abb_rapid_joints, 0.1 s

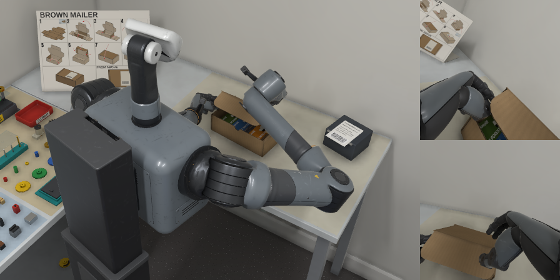R joints 55 41 -58 116 37 -72 91, 566 54 1000, -1 42 -91, 100 -1 -2, 45, tips 17 16 123, 26 77 124, 6 78 124, -13 40 67. L joints -15 13 -22 113 -54 -45 141, 555 225 904, 88 -30 -37, -33 -94 -1, 0, tips 17 -38 124, 24 -55 124, 6 -53 124, -14 -43 56. Torso joints 648. Base. Camera -531 -719 2035, 55 50 -67, 68 -73 2
T_ROB_R: MoveAbsJ [55.1,40.7,-57.8,116.2,36.9,-72.3,90.7], vmax, fine, tool0;
T_ROB_R: g_MoveTo 45.3;
T_ROB_R: Set_thumb [17.1,15.7,123.1];
T_ROB_R: Set_index [26.3,77.5,124.4];
T_ROB_R: Set_middle [5.6,77.6,124.5];
T_ROB_R: Set_ring [-13.1,39.9,66.6];
T_ROB_L: MoveAbsJ [-15.0,12.7,-21.8,112.9,-53.8,-45.4,141.3], vmax, fine, tool0;
T_ROB_L: g_MoveTo 0.0;
T_ROB_L: Set_thumb [16.9,-37.8,123.6];
T_ROB_L: Set_index [24.2,-54.8,124.4];
T_ROB_L: Set_middle [5.6,-53.2,124.3];
T_ROB_L: Set_ring [-13.6,-43.0,56.0];
Set_torso [648.5];
Set_base [0.0,0.0,0.0];

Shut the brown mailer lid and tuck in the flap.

T_ROB_R: MoveAbsJ [66.1,33.8,-60.0,105.8,50.0,-78.4,78.4], vmax, fine, tool0;
T_ROB_R: g_MoveTo 45.1;
T_ROB_R: Set_thumb [17.2,15.6,123.1];
T_ROB_R: Set_middle [5.6,77.0,124.4];
T_ROB_R: Set_ring [-13.1,39.8,66.6];
T_ROB_L: MoveAbsJ [-15.0,12.9,-21.8,112.9,-53.2,-45.3,141.0], vmax, fine, tool0;
T_ROB_L: g_MoveTo 0.2;
T_ROB_L: Set_thumb [20.3,-54.8,117.6];
T_ROB_L: Set_index [23.3,-45.9,120.5];
T_ROB_L: Set_middle [5.6,-45.2,120.1];
T_ROB_L: Set_ring [-13.4,-43.1,56.0];
